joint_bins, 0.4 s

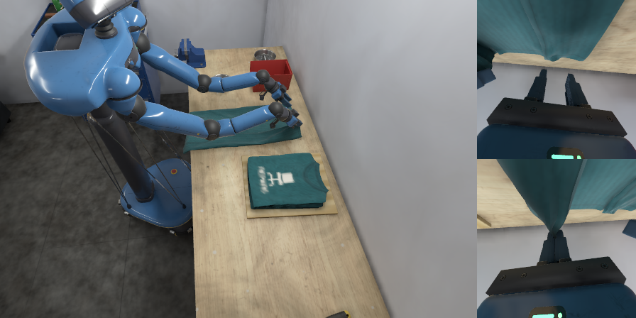R joints -7 49 57 6 -60 -9, 847 -102 959, 71 18 -69, -25 97 0, 4. L joints -10 48 59 4 -60 -6, 835 65 956, 70 -19 -68, 26 96 0, 38. Torso joints 605. Base. Camera 353 -1018 1991, 11 57 -81, 99 -15 3

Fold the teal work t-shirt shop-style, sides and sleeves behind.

127 131 108 138 145 116 0 128 128 128 128 128 128 103 128 128 128 128
